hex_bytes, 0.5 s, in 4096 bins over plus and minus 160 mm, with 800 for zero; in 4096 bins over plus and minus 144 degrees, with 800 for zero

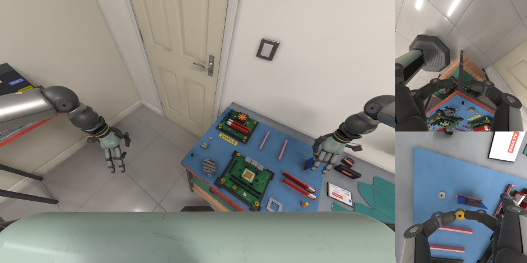R 583 601 288, 0 100 -5, -30 -5 -95, 13, tips 0 -18 128, 23 80 145, 0 12 131, -23 78 145. L -333 555 292, 18 98 -1, -1 1 100, 27, tips 0 24 129, 23 -102 129, 0 -21 130, -23 -102 129. Base. Head 0 54. Camera 691, 0 81 58, 100 0 0

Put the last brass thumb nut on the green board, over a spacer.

278C778358008047ABFF6800800800800800800800800800800800800805800801800800800C8A800800800800800800800800800800800800800800800800800
